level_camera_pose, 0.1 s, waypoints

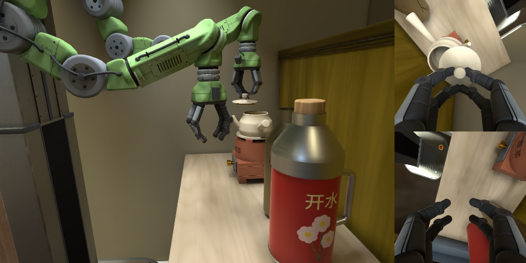R 29 169 634, 0 100 0, 94 0 35, 35, tips 18 -25 146, 18 25 147, -18 25 146, -18 -25 146. L 181 83 881, -1 100 0, -82 -1 58, 13, tips 18 13 146, 18 -16 146, -18 -5 143, -18 5 143. Base. Camera 389, -1 24 97, 100 4 0
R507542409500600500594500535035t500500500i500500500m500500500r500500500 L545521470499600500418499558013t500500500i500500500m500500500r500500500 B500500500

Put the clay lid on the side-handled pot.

R507542409500600500593500536034i500499499r500501500 L554524463500600500418500557000t500478489i500531484m500521487r500479487
